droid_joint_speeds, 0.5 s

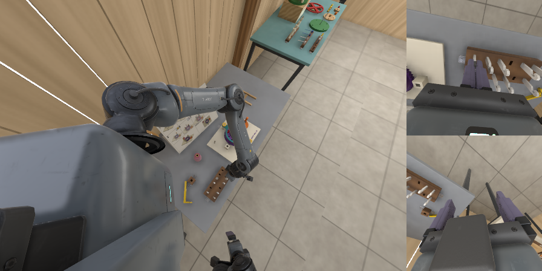R joints -29 7 -12 132 1 -103 13, 254 -197 220, 0 0 -100, 0 -100 0, 94. L joints 63 23 -116 89 -52 -24 -74, 352 119 78, 0 0 -100, -73 -68 0, 6. Torso joints 667. Base. Head 80 68. Camera 170 56 954, 6 37 -93, 98 -17 0

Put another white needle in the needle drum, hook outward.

[0.00, 0.00, 0.00, 0.00, 0.00, 0.00, 0.00, 0.00, 0.17, 0.19, 0.11, 0.29, -0.21, 0.02, 0.21, 1.00, 0.000, 0.000, 0.000, 0.000, 0.00, 0.00]
